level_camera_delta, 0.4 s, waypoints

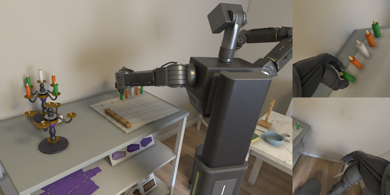R 559 360 1464, 0 100 0, -24 0 97, 81, tips 13 -10 103, 18 89 104, 3 90 105, -11 90 102, -24 88 86. L -121 655 1491, 0 100 0, 41 -1 -91, 28, tips 12 -19 105, 20 -59 105, 5 -60 105, -9 -34 56, -18 -33 50. Base. Camera 1543, 4 42 91, 100 -9 0

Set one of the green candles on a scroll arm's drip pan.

R500500500 L500508499500500500485t500493500i500509500m500508500r501500500l500499499
